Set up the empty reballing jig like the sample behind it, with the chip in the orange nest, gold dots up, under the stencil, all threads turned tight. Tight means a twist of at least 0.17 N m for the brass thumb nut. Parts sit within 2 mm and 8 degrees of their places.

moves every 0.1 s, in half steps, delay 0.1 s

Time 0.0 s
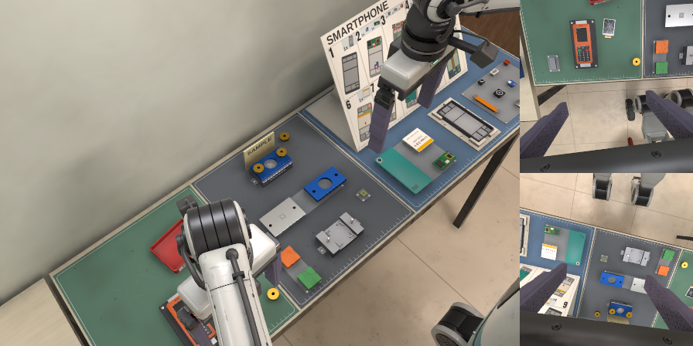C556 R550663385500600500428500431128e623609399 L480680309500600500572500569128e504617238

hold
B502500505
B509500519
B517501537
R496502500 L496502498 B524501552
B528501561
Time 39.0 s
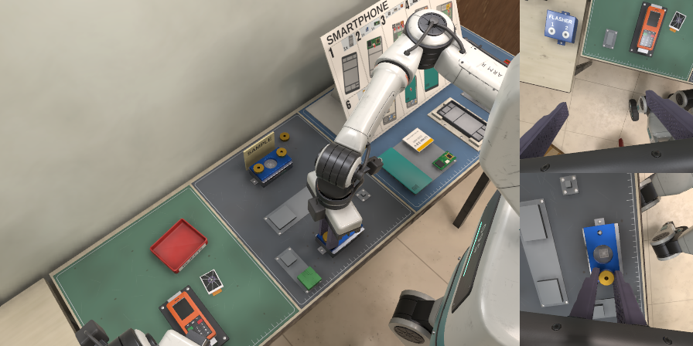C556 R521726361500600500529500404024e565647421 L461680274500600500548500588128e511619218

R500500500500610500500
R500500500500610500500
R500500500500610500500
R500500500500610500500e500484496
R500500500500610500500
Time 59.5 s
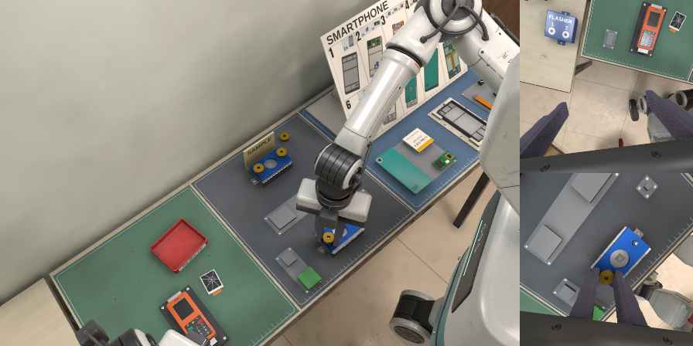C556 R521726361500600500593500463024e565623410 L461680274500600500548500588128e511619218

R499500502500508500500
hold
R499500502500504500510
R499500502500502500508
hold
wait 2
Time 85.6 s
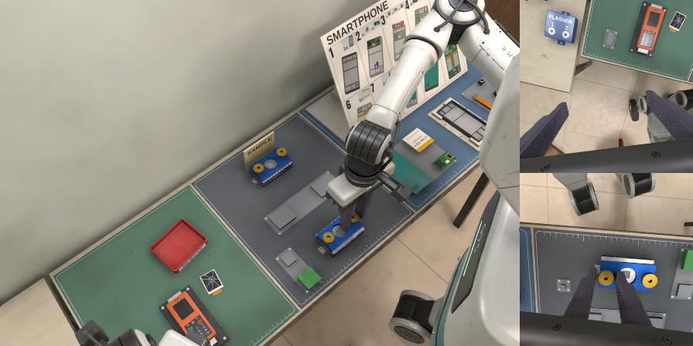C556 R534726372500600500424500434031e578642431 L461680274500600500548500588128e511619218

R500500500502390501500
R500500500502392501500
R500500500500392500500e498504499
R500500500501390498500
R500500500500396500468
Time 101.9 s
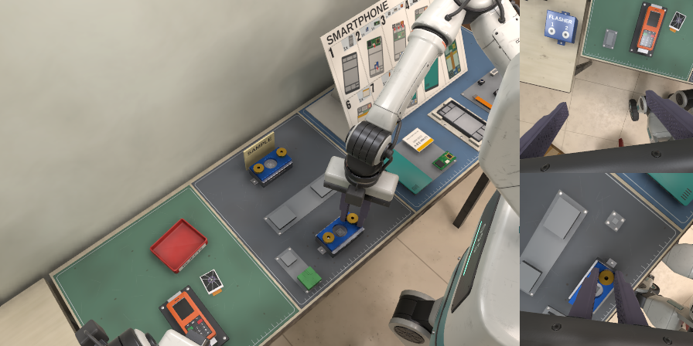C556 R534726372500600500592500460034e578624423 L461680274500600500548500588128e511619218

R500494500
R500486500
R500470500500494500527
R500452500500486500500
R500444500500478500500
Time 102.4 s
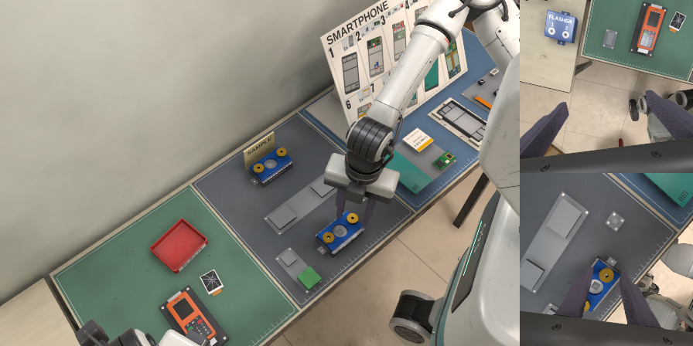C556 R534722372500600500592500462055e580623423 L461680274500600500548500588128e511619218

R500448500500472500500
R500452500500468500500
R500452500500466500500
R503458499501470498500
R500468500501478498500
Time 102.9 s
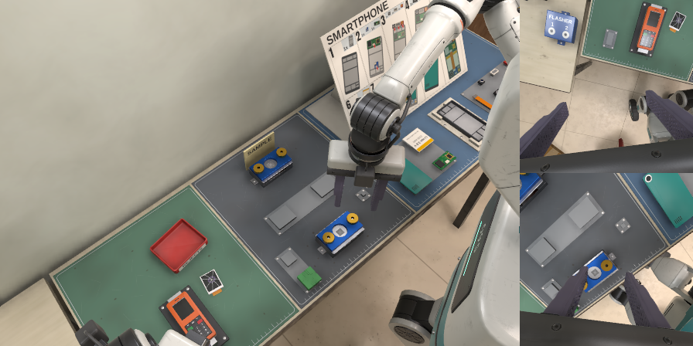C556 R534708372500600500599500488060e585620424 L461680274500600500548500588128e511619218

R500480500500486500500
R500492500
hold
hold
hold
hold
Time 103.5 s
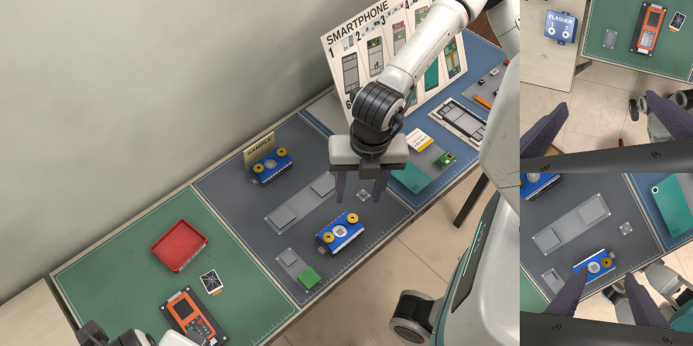C556 R535703372500600500600500499060e586619425 L461680274500600500548500588128e511619218

R500502500
hold
R500502500
hold
hold
hold
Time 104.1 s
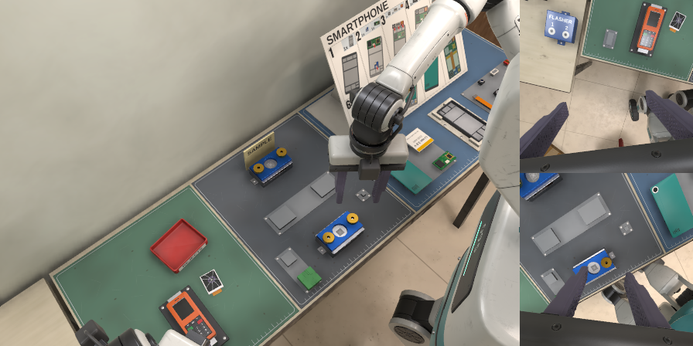C556 R535704372500600500600500499060e586619425 L461680274500600500548500588128e511619218

hold
hold
hold
hold
hold
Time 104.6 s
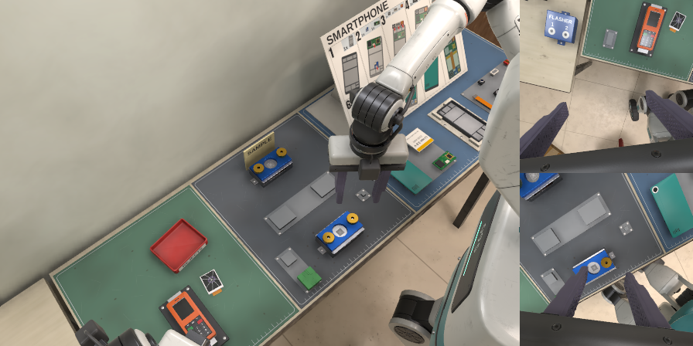C556 R535704372500600500600500499060e586619425 L461680274500600500548500588128e511619218

done
